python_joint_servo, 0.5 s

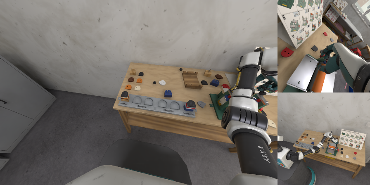R joints 61 26 54 -20 -97 62, 563 -570 161, -1 -1 -100, 3 -100 1, 32, tips 15 21 124, 24 71 125, 6 65 123, -10 40 66, -22 39 59. Torso joints 288. Base. Camera 108 13 578, 59 13 -80, 19 -98 -2
arm.servo_j([1.062, 0.462, 0.943, -0.352, -1.701, 1.086])
arm.gripper.move(0.032)
arm.move_thumb(0.015, 0.021, 0.124)
arm.move_index(0.024, 0.071, 0.125)
arm.move_middle(0.006, 0.065, 0.123)
arm.move_ring(-0.010, 0.040, 0.066)
arm.move_little(-0.022, 0.039, 0.059)
torso.move(0.288)
base.move(0.000, 0.000, 0.000)

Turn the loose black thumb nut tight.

arm.servo_j([0.911, 0.547, 1.182, -0.242, -1.806, 1.076])
arm.gripper.move(0.039)
arm.move_index(0.024, 0.072, 0.125)
arm.move_middle(0.008, 0.079, 0.127)
arm.move_little(-0.021, 0.039, 0.059)
base.move(0.000, 0.000, -0.001)
